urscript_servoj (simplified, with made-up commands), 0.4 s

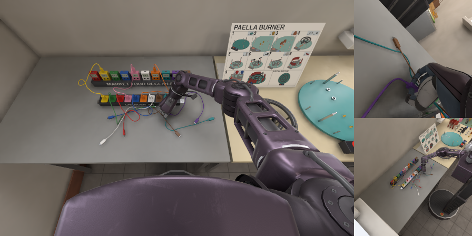R joints 63 8 -96 49 120 -67 -126, 459 52 808, 12 23 -97, -84 53 3, 0, tips 15 28 91, 17 45 93, 6 36 56, -8 33 51, -18 33 46. Torso joints 733. Base. Head 0 63. Camera 115 0 1434, 45 0 -89, 0 -100 0
servoj([1.0918, 0.1458, -1.6800, 0.8578, 2.0890, -1.1749, -2.1964])
rq_move(255)
set_thumb([0.015, 0.028, 0.091])
set_index([0.017, 0.045, 0.093])
set_middle([0.006, 0.036, 0.056])
set_ring([-0.008, 0.033, 0.051])
set_little([-0.018, 0.033, 0.046])
set_torso([0.733])
set_base([0.000, 0.000, 0.0000])
set_head([-0.0005, 1.0989])

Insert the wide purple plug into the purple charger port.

servoj([1.0316, 0.2849, -1.6023, 0.7924, 2.2836, -1.2705, -2.1882])
set_thumb([0.015, 0.036, 0.087])
set_index([0.017, 0.038, 0.088])
set_middle([0.006, 0.037, 0.053])
set_ring([-0.008, 0.034, 0.048])
set_little([-0.018, 0.034, 0.045])
set_torso([0.734])
set_head([0.0015, 1.0978])
